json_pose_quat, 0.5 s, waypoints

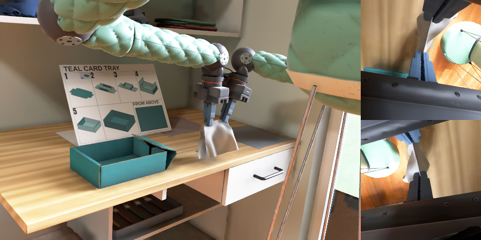R 546 -315 938, 5 34 -94, 99 -14 0, 2. L 556 -239 935, 0 0 -100, -99 13 0, 4. Base. Camera -83 670 1221, 62 -74 -25, -75 -65 7
{"right": {"position": [0.546, -0.315, 0.938], "rotation": [0.115, -0.743, -0.646, -0.131], "gripper": 0.002}, "left": {"position": [0.556, -0.239, 0.935], "rotation": [0.001, 0.658, -0.753, 0.000], "gripper": 0.004}, "base": [0.000, 0.000, 0.000]}

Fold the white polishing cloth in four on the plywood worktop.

{"right": {"position": [0.589, -0.325, 0.903], "rotation": [0.114, -0.743, -0.646, -0.130]}, "left": {"position": [0.600, -0.248, 0.899], "rotation": [0.000, 0.658, -0.753, 0.001], "gripper": 0.002}}
